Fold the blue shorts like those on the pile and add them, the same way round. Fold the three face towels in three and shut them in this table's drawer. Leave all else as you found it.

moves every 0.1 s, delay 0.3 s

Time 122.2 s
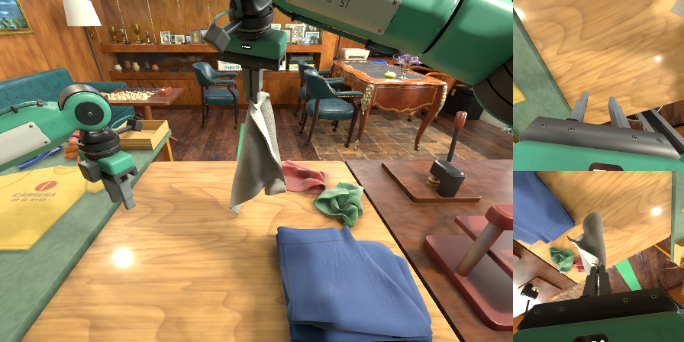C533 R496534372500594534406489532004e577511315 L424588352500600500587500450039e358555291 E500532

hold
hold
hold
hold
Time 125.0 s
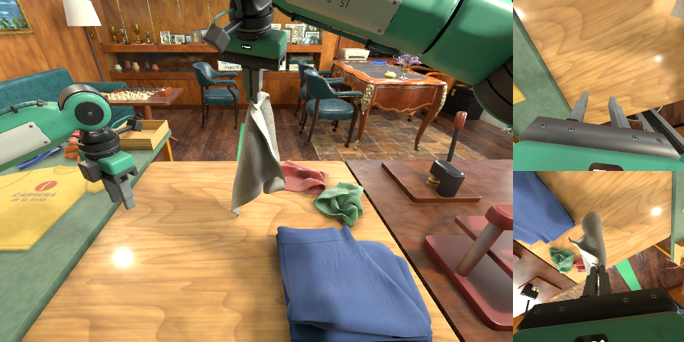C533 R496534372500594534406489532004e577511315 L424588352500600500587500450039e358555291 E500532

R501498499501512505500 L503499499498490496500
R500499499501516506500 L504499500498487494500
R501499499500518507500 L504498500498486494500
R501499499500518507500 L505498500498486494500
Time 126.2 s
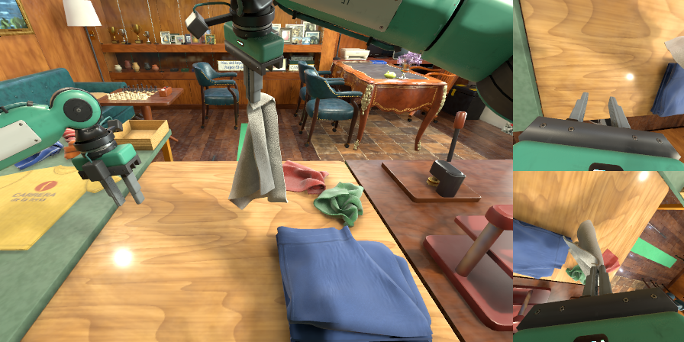C533 R496533372500594535446471579004e577509314 L428588353521598497598479497039e356558288 E500532

R502498499500518507500 L507498501497487493500e498500497
R501499499500518507500 L507498501497487494500
R501499499500518506500 L507499502495487494500
R501499499500518506500 L508499502494489493503
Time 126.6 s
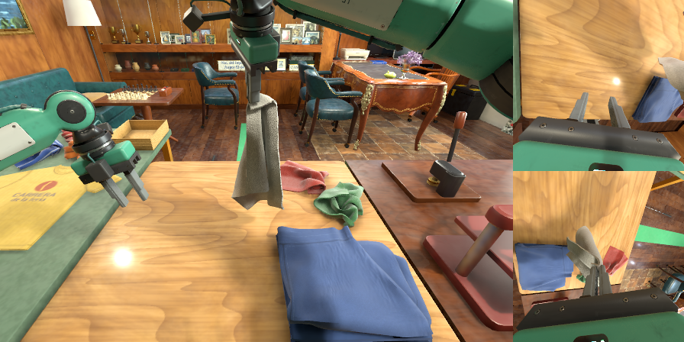C532 R497533372500594534475467591004e577509314 L431588354532595499593469521039e354558286 E500532

R501499499501518507500e499496498 L508499501493490492500
R502499498501518507500 L509498501494489492500
R502498498500518507500 L509498501494489492500
R501499499500518507500 L510499502493489492500
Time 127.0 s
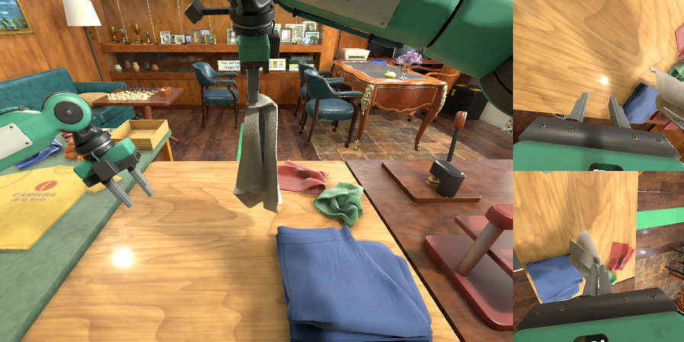C533 R496533372500594534499466594004e577508313 L434588355540591498585463537042e354560286 E500532

R501499499500518506500 L510500503493489492500
R501499499500518506500 L510499503494490492500
R501499498500518507500 L510499502494490493500
R501499498500518507500 L511499502493489493500
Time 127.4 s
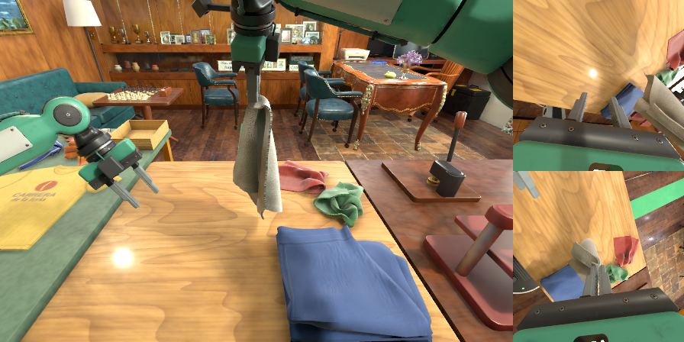C532 R496533372499594534528467590004e577507312 L437588356551586497573459555042e354562286 E500532

R502499499500518506500 L511499503493489492500
R501499499500519506500 L510500503494490492500
R501499499500519507500 L510500503494490492500
R501499498501518507500 L510499502493489492500
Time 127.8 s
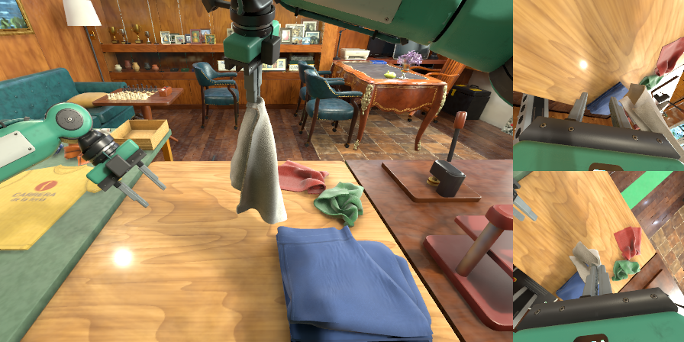C532 R496533372500594534556472578004e577506312 L442588358562578498556457571042e354564286 E500532

R502499498501518506500 L510498502492491493500
R502499499500518506500 L510498501492493493500e502501503
R501499499500518507500 L510499501492493493500
R501499499500518507500 L509499502491493493500
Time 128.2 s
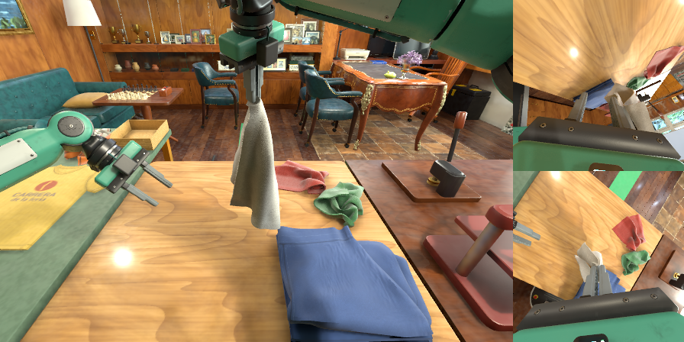C532 R497533372500594535578478559004e577505311 L446588359571570499540460583042e353566285 E500532

R501499499500518507500 L510498502491494493500
R501499499500518507500 L510498501491494493500
R501499498500518506500 L510499501491494492500
R501498498500518506500 L510499501491494492500
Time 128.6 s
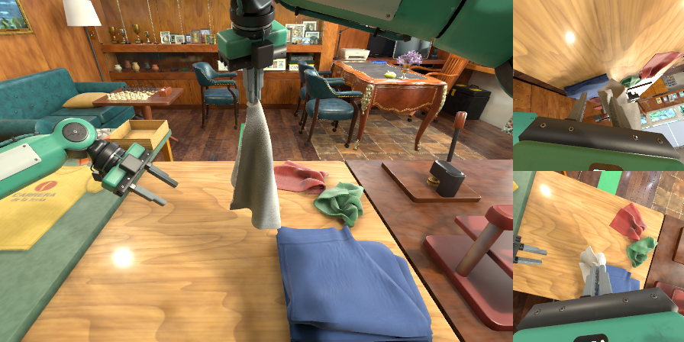C532 R497533372500594534591486539004e577504311 L449588360577563498529467590042e354567286 E500532

R501498498500518506500e498496497 L510499501491494493500
R502499499500518507500 L510499501491494493500
R502499499500518507500 L510498501491494493500
R501499499500518507500 L510498502491494493500
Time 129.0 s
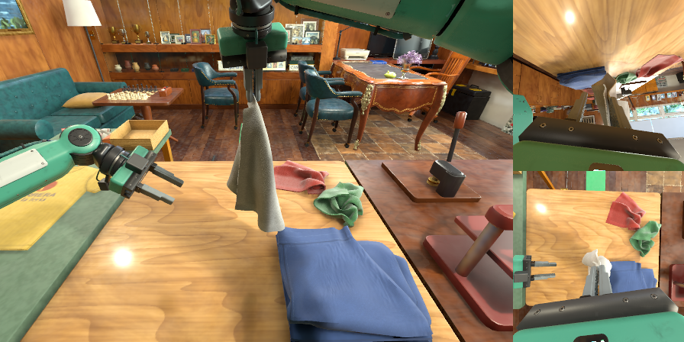C533 R496533372500594534599495514004e577503310 L453588361584554497517478596042e355570287 E500532

R501499499501518506500 L510498502491494493500
R501499499501517506500 L509498501491494493500
R501499498500514505500 L508499500493495494500
R502499498500511504500 L506498500495496496500
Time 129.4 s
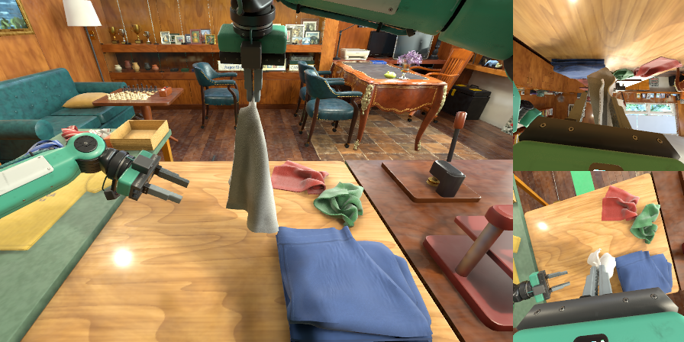C533 R496533372499594534599505487004e577502309 L457588362589545498507490599042e355573287 E500532

R501499499500506502500 L504498500
hold
hold
hold
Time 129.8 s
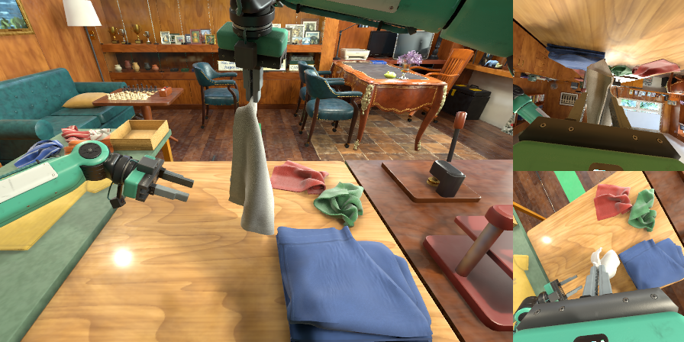C532 R496533372500594534594512469004e577501308 L460587363593538501499500600042e355574287 E500532

hold
hold
hold
hold
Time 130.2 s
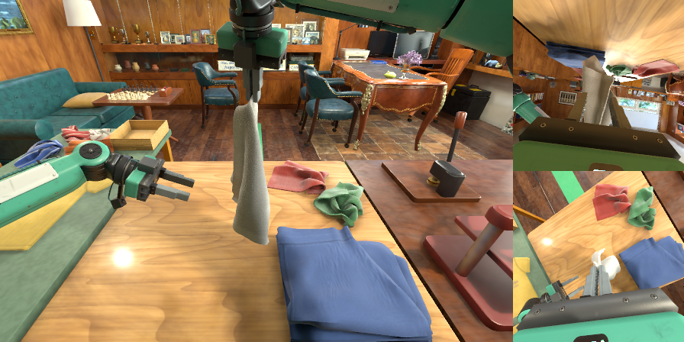C533 R496533372500594534594511469004e577501308 L460587363593538501499500600042e355574287 E500532

hold
hold
hold
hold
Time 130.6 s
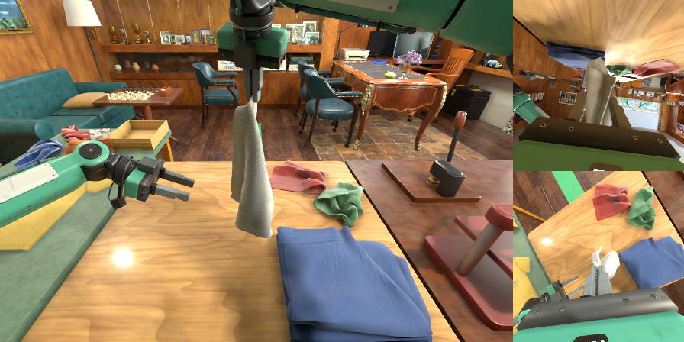C533 R496533372500594534594511469004e577501308 L460587363593538501500499600042e355574287 E500532

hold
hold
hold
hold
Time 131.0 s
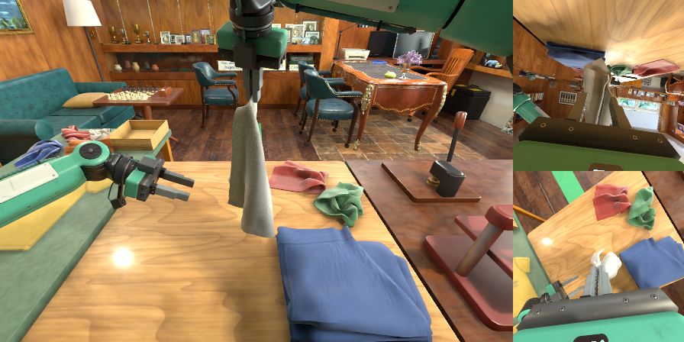C533 R496533372500594534594511469004e577501308 L460587363593538501500499600042e355574287 E500532

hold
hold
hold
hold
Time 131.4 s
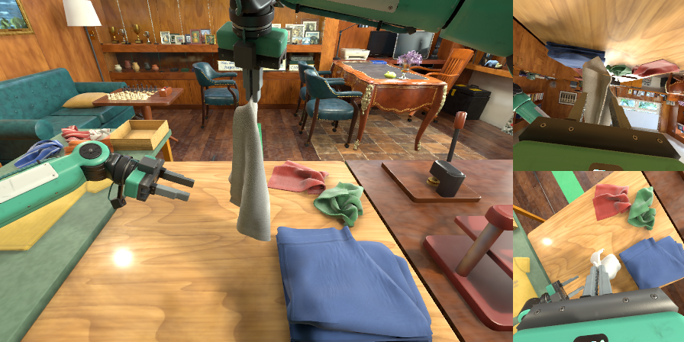C533 R496533372500594534594511469004e577501308 L460587363593538501500499600042e355574287 E500532

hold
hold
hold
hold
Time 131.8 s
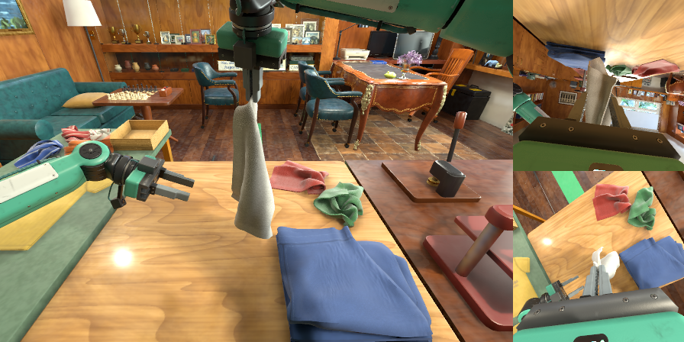C533 R496533372500594534594511469004e577501308 L460587363593538501500499600042e355574287 E500532

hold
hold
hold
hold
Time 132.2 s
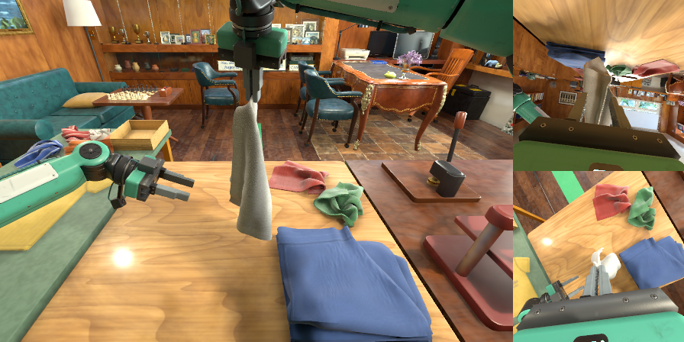C533 R496533372500594534594511469004e577501308 L460587363593538501500499600042e355574287 E500532

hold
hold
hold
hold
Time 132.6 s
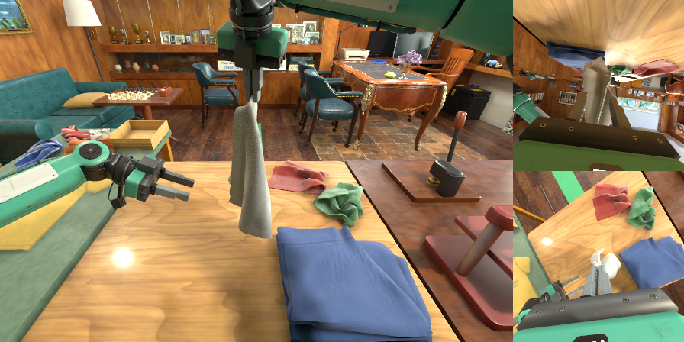C533 R496533372500594534594511469004e577501308 L460587363593538501500499600042e355574287 E500532

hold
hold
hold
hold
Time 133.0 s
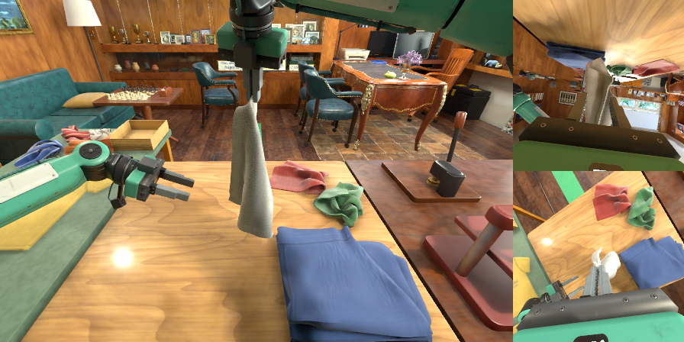C533 R496533372500594534594511469004e577501308 L460587363593538501500499600042e355574287 E500532

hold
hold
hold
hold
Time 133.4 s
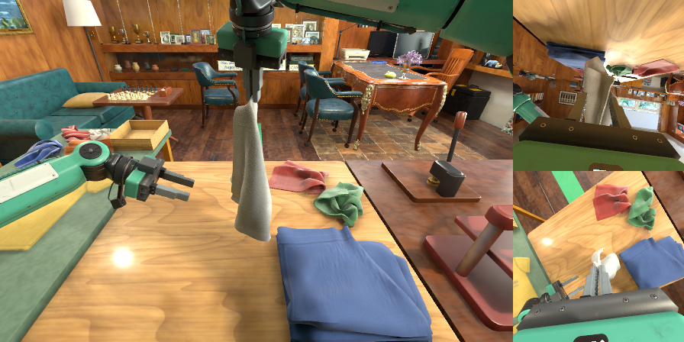C533 R496533372500594534594511469004e577501308 L460587363593538501500499600042e355574287 E500532

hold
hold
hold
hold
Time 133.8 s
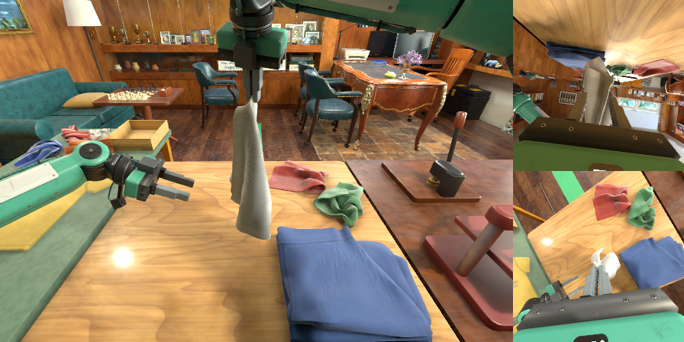C533 R496533372500594534594511469004e577501308 L460587363593538501500499600042e355574287 E500532

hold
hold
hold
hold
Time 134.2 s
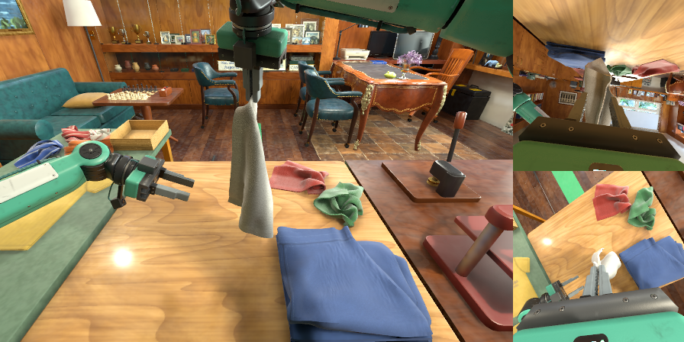C533 R496533372500594534594511469004e577501308 L460587363593538501500499600042e355574287 E500532

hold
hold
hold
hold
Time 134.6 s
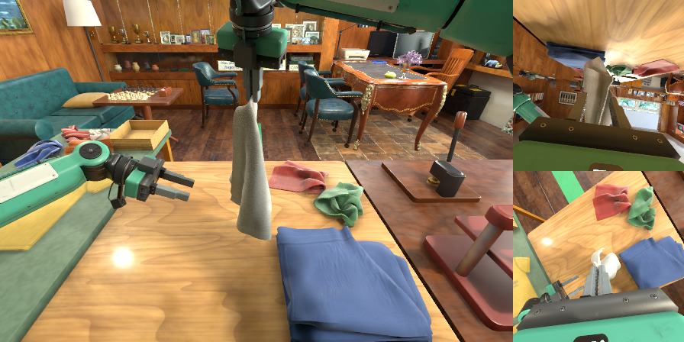C533 R496533372500594534594511469004e577501308 L460587363593538501500499600042e355574287 E500532

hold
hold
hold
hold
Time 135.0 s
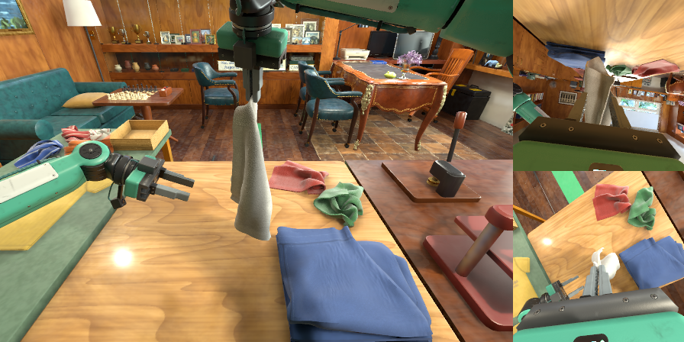C533 R496533372500594534594511469004e577501308 L460587363593538501500499600042e355574287 E500532

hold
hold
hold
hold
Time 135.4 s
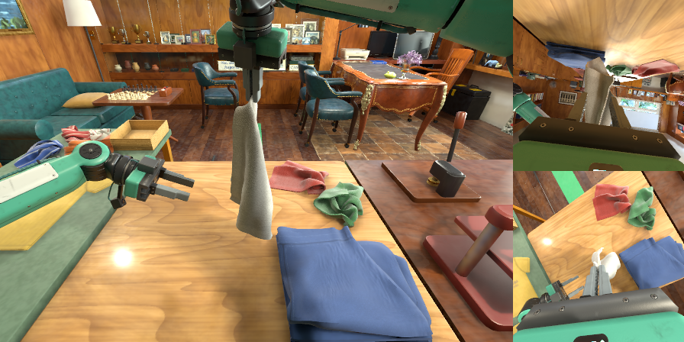C533 R496533372500594534594511469004e577501308 L460587363593538501500499600042e355574287 E500532

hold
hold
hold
L504501501500502499500
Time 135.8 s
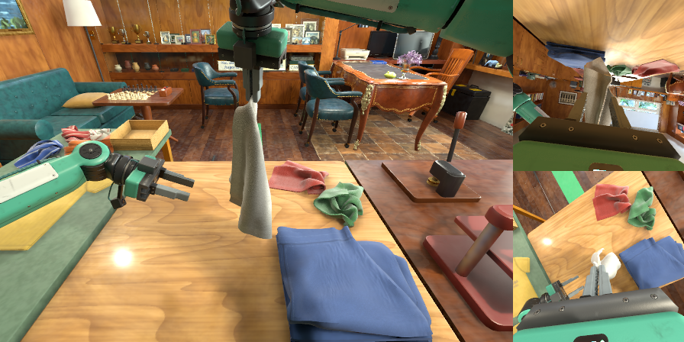C533 R496533372500594534594511469004e577501308 L460587363593538501500499600042e355574287 E500532

L507503504500503498500
R502499499 L510506508500505498500
L512507510499506498497
L514508511499507498500
L514509511500508498500
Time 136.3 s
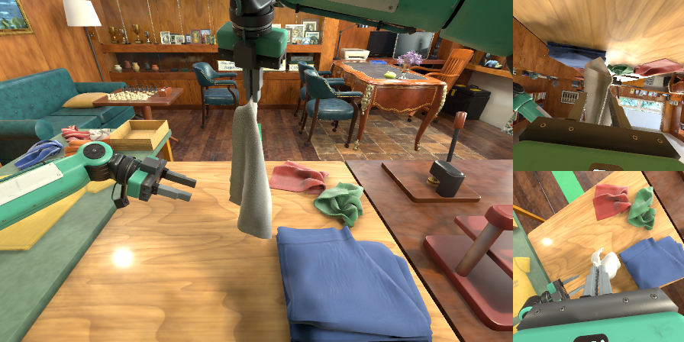C532 R496533372500594534594511469004e577501308 L461589364593536498503500600042e358576291 E500532

L514509510500508497500
L514508509500509497496e526518521
L515507508500510497500e531522523
L517508506499511496500e533521522
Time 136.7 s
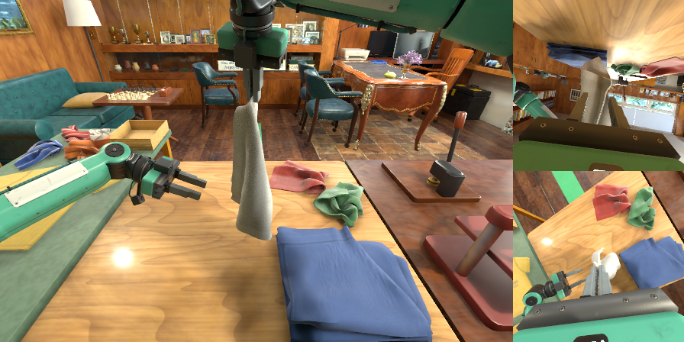C533 R496533372500594534594511469004e577501308 L467593370594533486514500599039e367581300 E500532

L518507502499510496500e530516519
L518506498499507498500
L518504494500504499500
L519504492
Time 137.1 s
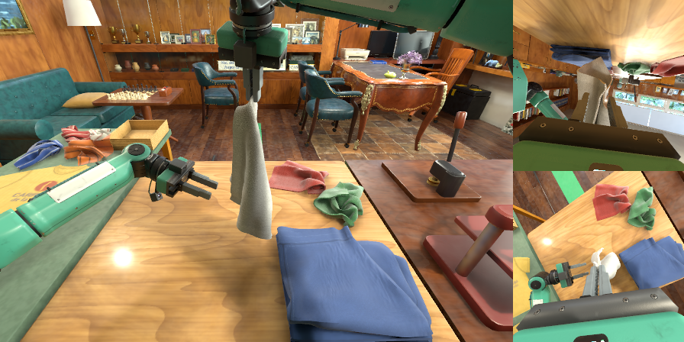C533 R496533372500594534594511469004e577501308 L473596373592527472529500596035e379589308 E500532

L520504491
L519504492
L516503493
L511502495
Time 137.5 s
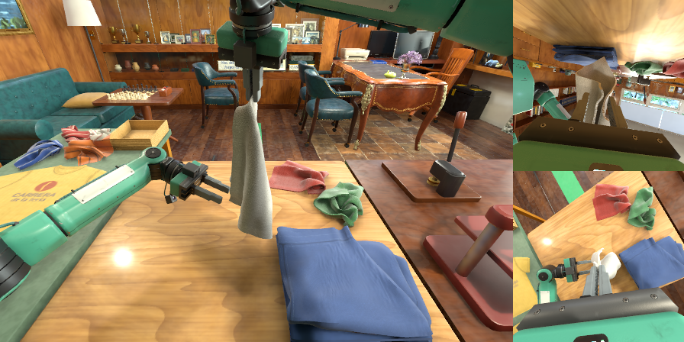C533 R496533372500594534594511469004e577501308 L481599371591525467534500594035e383591310 E500532

L506501497
hold
hold
hold
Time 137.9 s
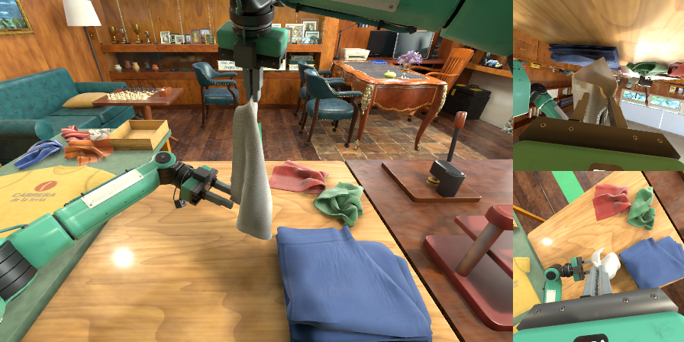C533 R496533372500594534594511469004e576501308 L486600369591525467534500594035e384592310 E500532

hold
L501499499500500500465
hold
hold
hold
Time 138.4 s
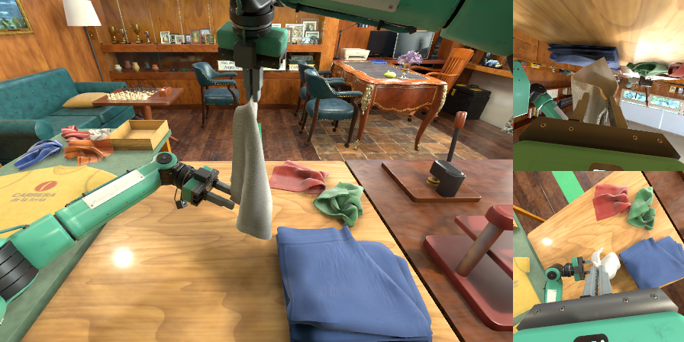C533 R496533372500594534594511469004e577501308 L486600369591525467534500594010e384593310 E500532

hold
hold
hold
hold
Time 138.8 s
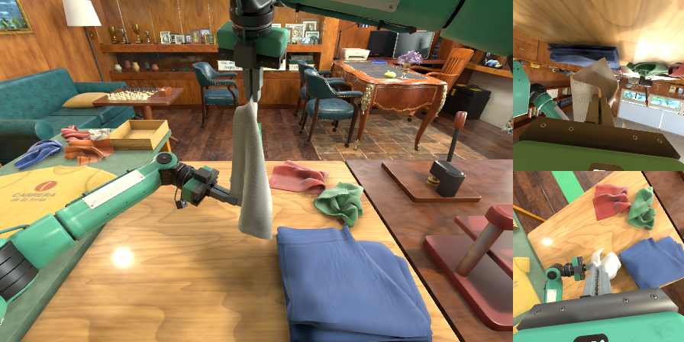C533 R496533372500594534594511469004e577501308 L486600369591525467534500594003e384593310 E500532

hold
hold
hold
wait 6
R501501498499503501500 L496496498502498503500
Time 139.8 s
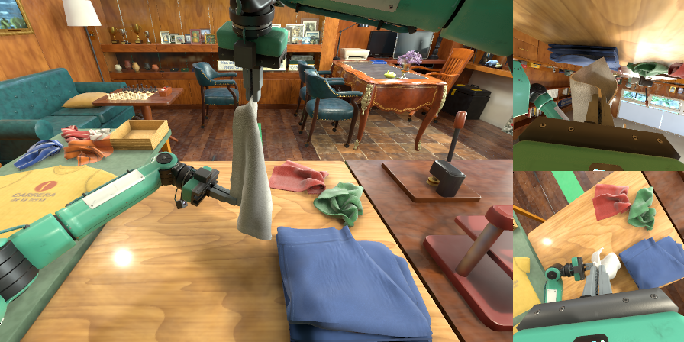C533 R496533372500594534594511469004e577501308 L486600369591525467534500594003e384593310 E500532

R500504497499506502500 L490493497504496505500
R499507496498509503500 L483489497506494508500
R499508496497512504500 L479487497507493511500
R500509496497513504500 L478484497508492512500e476474488
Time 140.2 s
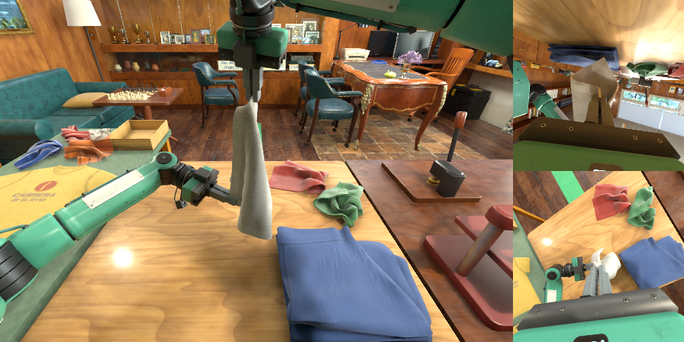C533 R496534372500594533593512466004e576501308 L485600369591528469532499595003e381591309 E500532

R500510496497512504500 L478484497508492511500e477474487
R500510496497512504500 L478484497508492511500
R500510496497513504500 L477484497508492512500
R499511496496513504500 L477482498507492512500
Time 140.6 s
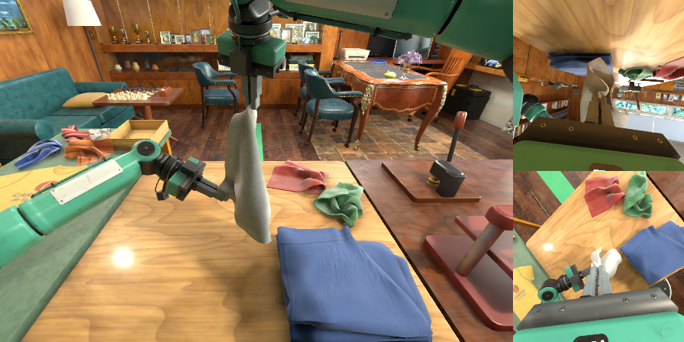C533 R496539370500596529585515449004e576503309 L475594367587546484522492597003e371580303 E500532

R499511495496513504500 L477481497506493513500
R499511495497513503500 L476481496502495514500
R500511495497513503500 L475480496499496515500
R499511495496513502500 L475479496497496516500
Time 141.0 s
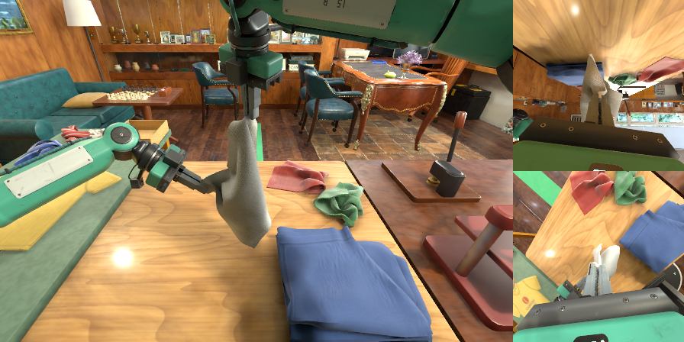C533 R495544369500597524573516433004e576504311 L465587367578562499513485598003e363570298 E500532

R500512495496513502500 L475479496497496516500
R499512494496513503500 L475478495497497515500e502474500
R499511494496513503500e497502502 L476478495497497515500
R499511494496514502500 L479479495497496516500
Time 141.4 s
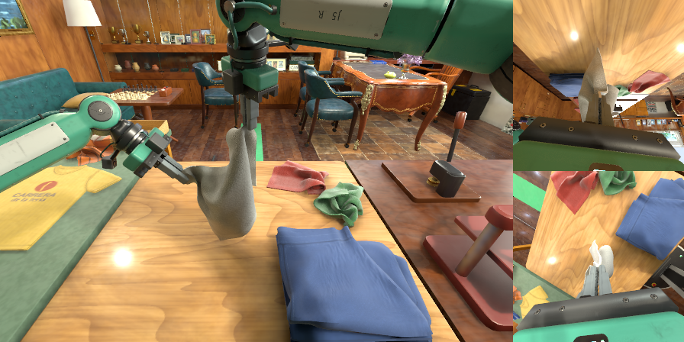C533 R494548368501598519560515421004e575505312 L455580366564577501510490599003e362560296 E500532

R499510495496514502500 L481481495498496516500
R499512495496514502500 L481482495498497516500
R500511495496515502500 L481481496499497516500
R499511494496515501500 L483482496499497516500
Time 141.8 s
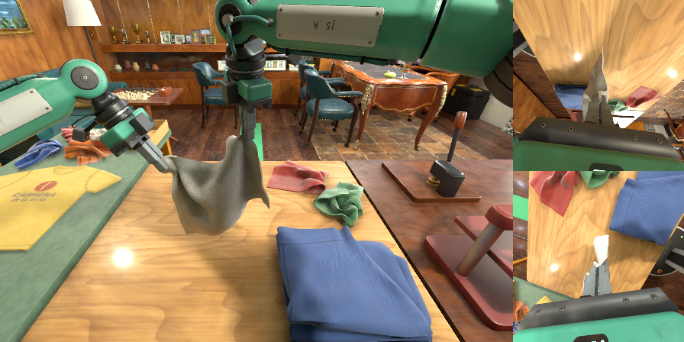C532 R493554366500599513543512410004e574506312 L444571364545589501507496600003e363549296 E500532

R499510493495516501500 L484483495499497517500
R499510493495516501500 L485483495499497517500
R500510494496515501500 L487484495500497516500e510478502
R500508495497512501500 L491488496500498513500e509478500
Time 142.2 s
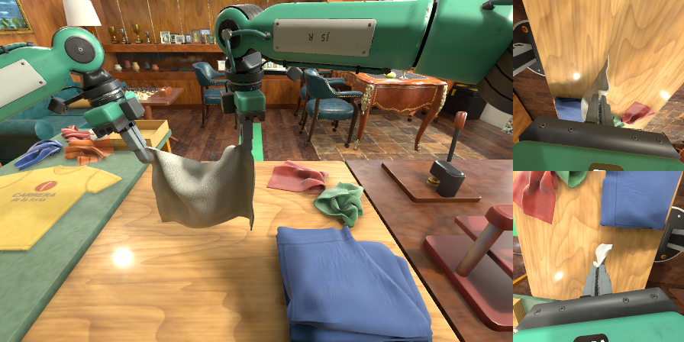C533 R492559364500600507522507403004e573507313 L436564363523597501503499600003e366541297 E500532

R499505496497509501500 L494491497500499509500e507484500
R500502497 L497495498499499505500e505491501
hold
hold
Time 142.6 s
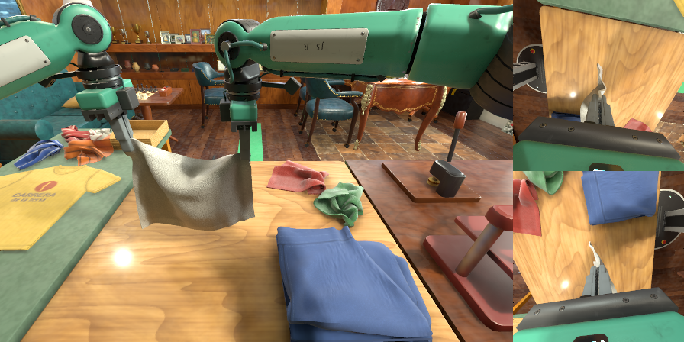C532 R492563362499600501501501400004e573508314 L430558361501600501500499600003e369532297 E500532

hold
hold
R501499499500501500500
L502499499
